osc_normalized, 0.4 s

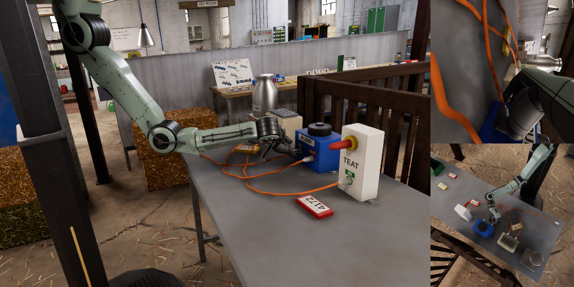R 658 -334 43, 73 -23 -65, 30 95 0, 2, tips 22 40 129, 24 70 131, 8 52 89, -14 49 80. Base. Camera -130 -1016 482, 51 79 -34, 82 -57 -9

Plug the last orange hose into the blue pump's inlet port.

[0.035, -0.013, 0.008, 0.000, -0.001, 0.039, 0.99, -0.002, 0.022, 0.001, -0.001, -0.003, -0.005, 0.000, 0.000, 0.000, 0.000, 0.000, 0.000, 0.000, 0.000, 0.000]
